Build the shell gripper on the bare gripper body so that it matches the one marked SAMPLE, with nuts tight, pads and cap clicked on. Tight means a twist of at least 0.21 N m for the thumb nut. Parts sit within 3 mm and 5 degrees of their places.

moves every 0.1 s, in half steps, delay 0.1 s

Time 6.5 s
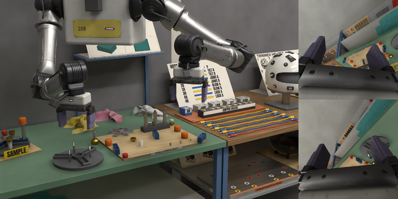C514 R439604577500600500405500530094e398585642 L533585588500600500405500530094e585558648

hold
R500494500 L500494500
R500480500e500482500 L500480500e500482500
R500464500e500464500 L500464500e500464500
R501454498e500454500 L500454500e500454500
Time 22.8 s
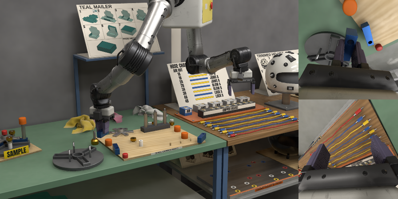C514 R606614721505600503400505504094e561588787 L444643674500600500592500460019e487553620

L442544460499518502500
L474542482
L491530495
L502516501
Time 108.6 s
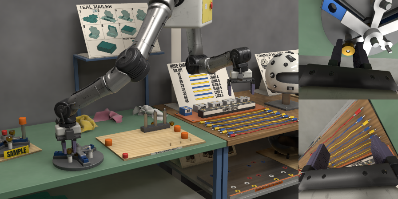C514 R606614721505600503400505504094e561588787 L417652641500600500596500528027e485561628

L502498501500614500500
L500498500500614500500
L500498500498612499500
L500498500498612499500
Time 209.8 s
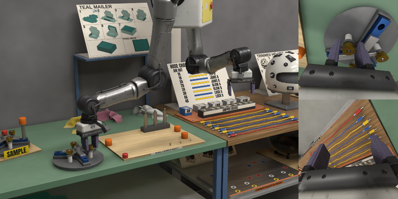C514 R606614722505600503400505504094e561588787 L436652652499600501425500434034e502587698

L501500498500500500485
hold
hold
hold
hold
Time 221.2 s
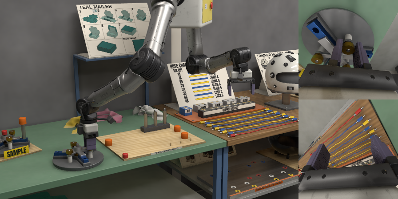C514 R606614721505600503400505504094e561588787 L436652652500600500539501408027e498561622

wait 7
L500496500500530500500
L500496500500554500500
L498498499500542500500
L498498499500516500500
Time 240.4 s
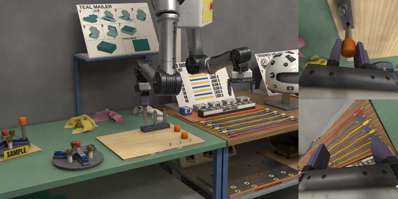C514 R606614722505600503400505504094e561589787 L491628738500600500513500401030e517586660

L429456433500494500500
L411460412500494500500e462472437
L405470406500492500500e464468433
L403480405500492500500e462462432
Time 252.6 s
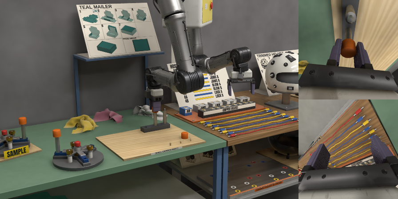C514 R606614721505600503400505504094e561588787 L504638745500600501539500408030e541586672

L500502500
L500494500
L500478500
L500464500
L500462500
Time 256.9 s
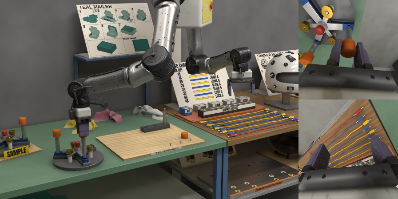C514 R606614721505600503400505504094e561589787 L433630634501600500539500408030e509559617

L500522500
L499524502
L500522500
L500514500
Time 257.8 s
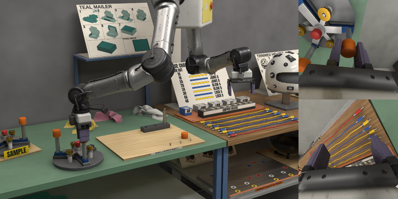C514 R606614721505600503400505504094e561589787 L434636634501600500539500408030e508561620

hold
L500498500
L500484500
L502466501
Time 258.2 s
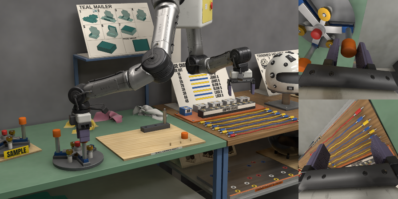C514 R606614721505600503400505504094e561589787 L434636634501600500539500408038e508561619

L514452508500504500500e519480481
L533448523500508500508e532478478
L565464547500514500500e550480479
L592482568501520498500e563484485
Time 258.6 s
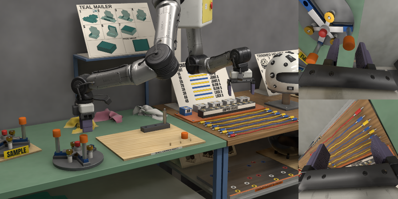C514 R606614721505600503400505504094e561588787 L438626637501600500535500406038e512557616

L608500580503522499500e570492493
L610510581500522500500e567496501
L611516580500524500500e563500508
L608518580501524498500e560504513
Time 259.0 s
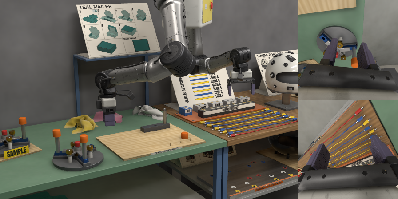C514 R606614721505600503400505504094e561589787 L460626653501600500520500402046e526554614

L606522579501522498500e558510519
L606524579500522500500e558512524
L606526579502522501500e558512528
L606528579502524501500e557514533
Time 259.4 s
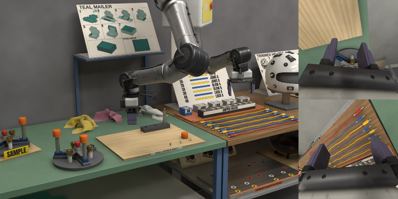C514 R606614721505600503400505504094e561588787 L483630670501600500503500400046e538556617

L607530578500524500500e557516537
L606532577500522500500e557516542
L605534578501522498500e554514545
L605536578501522498500e552514549
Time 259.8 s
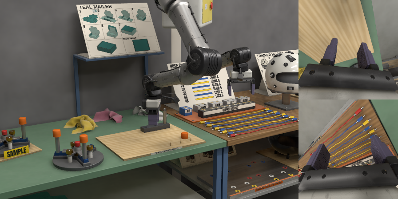C514 R606614721505600503400505504094e561589787 L506637686500600500486500401046e551559625

L604536575500522500500e550514552
L602538574500522500500e549514554
L597542571500520500500e542514554
L585544564502518501500e534514551
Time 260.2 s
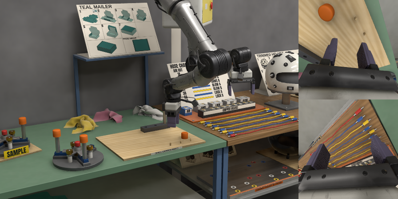C514 R606614721505600503400505504094e561589787 L528645702500600500470500405046e561562636

L562538545502512501500e521510539
L536528525501508498500e510508525
L513514510e502506513
hold
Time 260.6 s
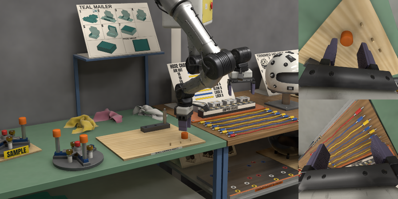C514 R606614721505600503400505504094e561588787 L539652711500600500462500408046e567565645

L500500500
hold
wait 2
L497518501
L495538504499500502500
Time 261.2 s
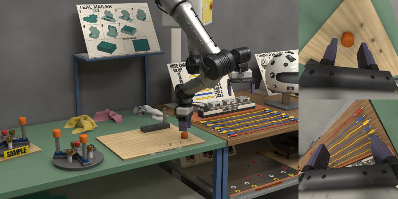C514 R606614721505600503400505504094e561589787 L539652711501600500462501408046e567565645

L495544504
L499538502
L501522498
hold
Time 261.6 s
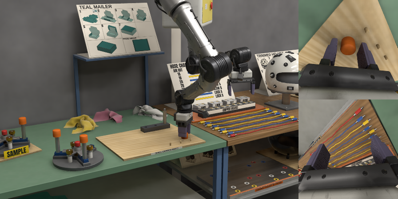C514 R606614721505600503400505504094e561589787 L539661711500600500462500408046e564568648

L500500500
L500500500500500500460
L500500500500500500460
L500500500500500500460
hold
L500500500500500500460
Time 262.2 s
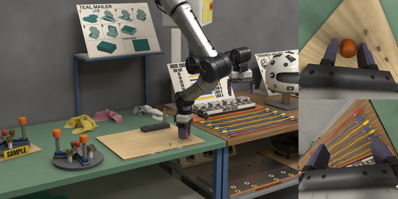C514 R606614721505600503400505504094e561589787 L539662711500600500462500408041e564569649

hold
L500498500
L500486500
L500476500
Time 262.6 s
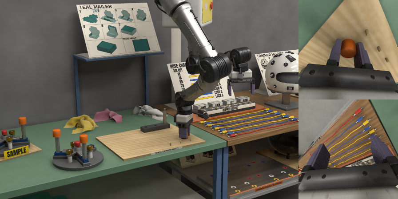C514 R606614721505600503400505504094e561589787 L539661711500600500462500408031e564569649

L500482500
L500492500
hold
hold
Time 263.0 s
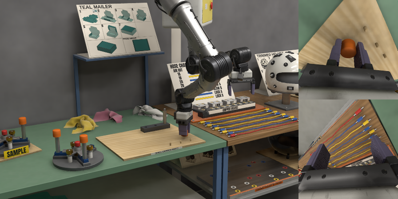C514 R606614721505600503400505504094e561589787 L539658711500600500462500408031e564568647

hold
hold
L496486507
L488466519e509498508
L475444545e511506523
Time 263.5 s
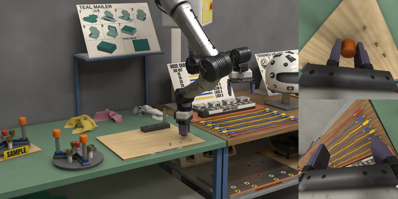C514 R606614721505600503400505504094e561589787 L539657712500600500462500408031e565568647

L461428572e506518544
L448422592e496530563
L444424599e489538583
L442430605e483542597
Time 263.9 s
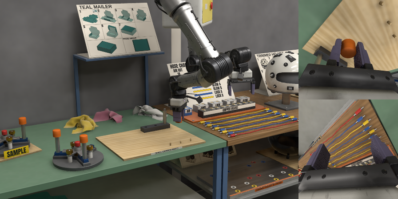C514 R606614721505600503400505504094e561589787 L531643725500600500462500408031e566571656

L442438605e474540604
L446458596e468534598
L457482577
L477504542
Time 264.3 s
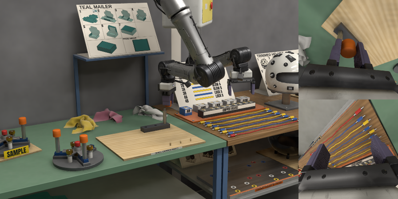C514 R606614722505600503400505504094e561588787 L519630747500600500462500408031e561579676

L492518514
L501518498
hold
hold
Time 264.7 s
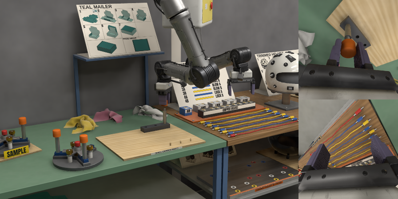C514 R606614721505600503400505504094e561589787 L516632752500600500462500408031e558581682

hold
hold
L500508500
L499516502
L499520502
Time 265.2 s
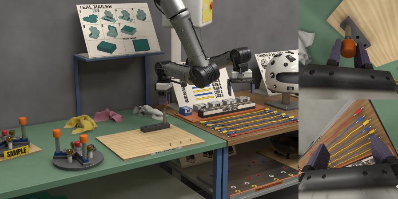C514 R606614721505600503400505504094e561589787 L516633752500600500462500408031e558581682

L499518502
L500518500
L498516499
L498514499
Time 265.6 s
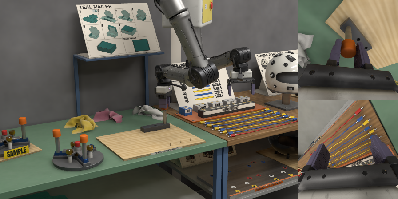C514 R606614721505600503400505504094e561589787 L516637752500600500462500408031e556582682

L500514500
hold
hold
hold
L500502500
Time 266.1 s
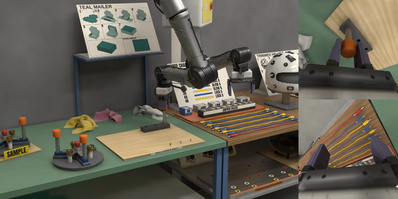C514 R606614721505600503400505504094e561588787 L516639752500600500462500408031e556582682

L500494500e508496502
L500478500
L500464500
L500462500
L500466500
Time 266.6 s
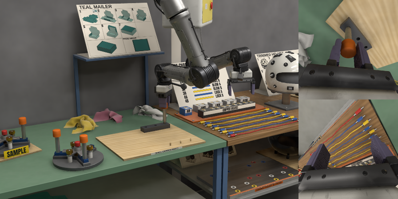C514 R606614721505600503400505504094e561588787 L516635752500600500462500408031e557581682

L500478500
hold
hold
hold
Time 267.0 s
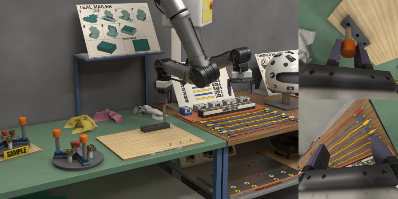C514 R606614721505600503400505504094e561588787 L516630752500600500462500408031e558581682

L495486497500498500500
L485470486500496500500
L462458463500490500500e500500488
L438456436498484499500e494502480
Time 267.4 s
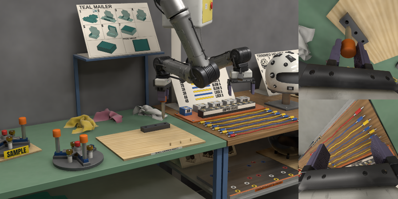C514 R606614722505600503400505504094e561588787 L514626750500600500464500407031e558581682

L421462419498478499500e483506473
L410470410500476500500e474508470
L408478406500474500500e469510470
L408482406499474502500e465510474
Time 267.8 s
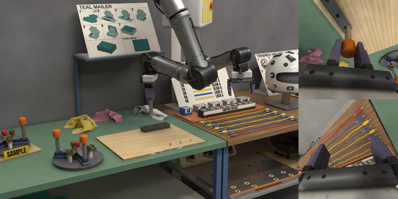C514 R606614721505600503400505504094e561588787 L497618733501600500479501402031e555582676

L408488406499474502500e459512475
L406492405498474499500e454512476
L406494405500474500500e447510475
L406498405499474502500e434506450
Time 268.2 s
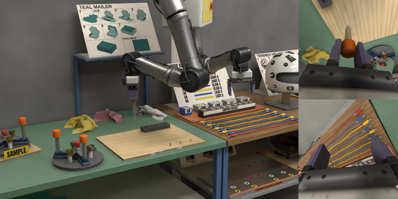C514 R606614721505600503400505504094e561589787 L477616713501600500498500400031e546584671

L409502404499476502500e420500423
L407504403499476502500e422496429
L406508405500474500500e433496456
L408514409500474500500e435490458
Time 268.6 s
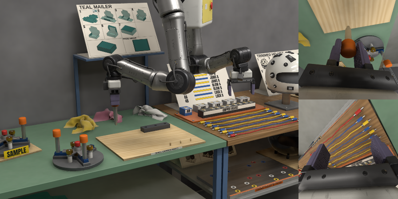C514 R606614721505600503400505504094e561589787 L457617693500600500517500401031e531584658

L409522407500474500500e433486452
L413530409497476501500e439488465
L431540429499480502500e455494486
L454548453499488502500e471498498
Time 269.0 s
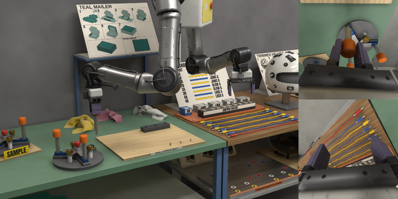C514 R606614721505600503400505504094e561589787 L438622674501600500535500406031e517582650

L478544475500494500500
L494532491
hold
L503506502
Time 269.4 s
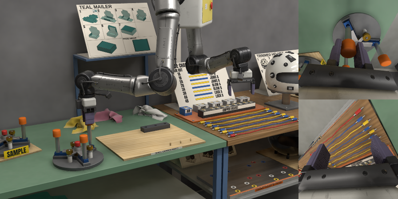C514 R606614721505600503400505504094e561589787 L434630669501600500539500408031e513582650

hold
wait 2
L499500502
L496504502
L496512502
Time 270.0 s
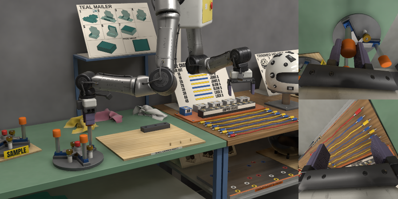C514 R606614721505600503400505504094e561589787 L434630669501600500538500408031e513582650

L499520502
L500526500
L500524500
L500514500
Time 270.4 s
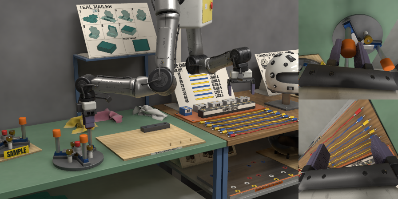C514 R606614721505600503400505504094e561589787 L433634670501600500538500408031e513582651

hold
L500500500
hold
L500500500500500500514
L500500500500500500508
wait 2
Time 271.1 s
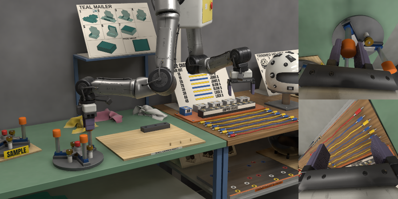C514 R606614721505600503400505504094e561589787 L433636670501600500538500408031e513583651

hold
hold
L500498500
L500486500
L502470501e504500500
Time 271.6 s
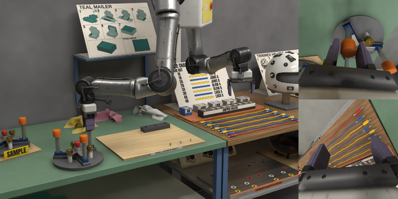C514 R606614721505600503400505504094e561589787 L433636670501600500538500408039e513583651

L509456505
L524450515
L553456532
L581468552e568504511
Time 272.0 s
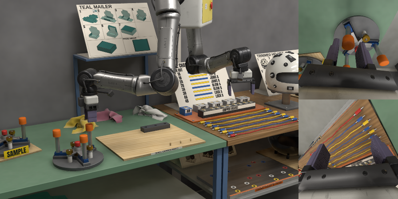C514 R606614721505600503400505504094e561588787 L437626672500600500538500408039e515582651

L601484564500500500500e585504522
L608494569e590500525
L609500567e592496526
L606504568e589490527
